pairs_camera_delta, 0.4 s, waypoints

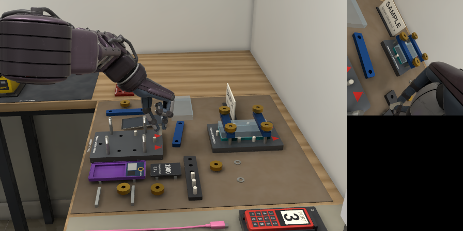R -28 21 889, 10 95 29, 93 -20 32, 0, tips 12 30 104, 14 46 106, 6 37 53, -8 34 48, -18 34 44. Base. Camera 537, -2 -88 -48

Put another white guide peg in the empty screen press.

position x=-61 y=-11 z=+54 rotation rx=+0.0 ry=-16.2 rz=-8.2 thumb thumb_x=+1 thumb_y=+10 thumb_z=-3 index index_x=+2 index_y=-11 index_z=-4 middle middle_x=+0 middle_y=+0 middle_z=+0 ring ring_x=+0 ring_y=+0 ring_z=-1 little little_x=+0 little_y=+1 little_z=-1 | base forward=+0 left=+0 turn_left=+0.0
